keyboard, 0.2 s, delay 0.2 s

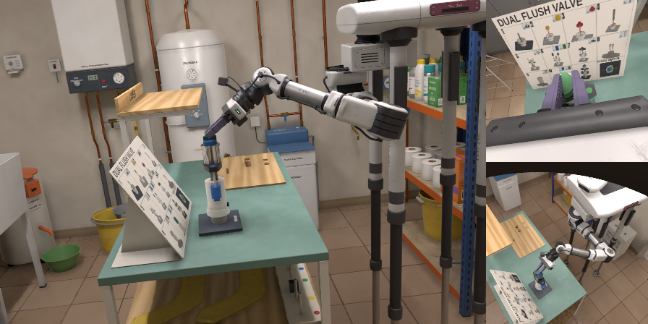R -127 282 1320, -80 60 -9, -10 1 99, 17. Base. Camera 572, -3 28 96, 100 10 0

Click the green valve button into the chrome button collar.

> z17
